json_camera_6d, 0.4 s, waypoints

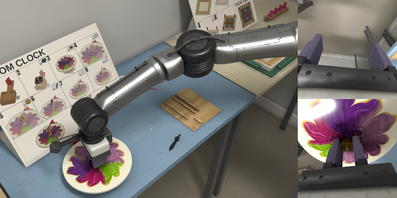R -149 169 894, 0 73 68, -52 -59 62, 24. L 328 202 570, -1 73 68, -68 -51 54, 94. Base. Camera 798, 1 -73 -68
{"right": {"position": [-0.149, 0.169, 0.894], "rotation": [-0.854, 0.353, -0.383, -0.521, -0.585, 0.621], "gripper": 0.024}, "left": {"position": [0.328, 0.202, 0.570], "rotation": [-0.738, 0.458, -0.497, -0.675, -0.506, 0.536], "gripper": 0.094}, "base": [0.000, 0.000, 0.000]}

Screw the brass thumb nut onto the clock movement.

{"right": {"position": [-0.148, 0.170, 0.896], "rotation": [-0.946, -0.225, 0.235, 0.326, -0.647, 0.689], "gripper": 0.000}, "left": {"position": [0.328, 0.201, 0.571], "rotation": [-0.737, 0.458, -0.497, -0.675, -0.506, 0.536], "gripper": 0.094}, "base": [0.000, -0.001, 0.000]}
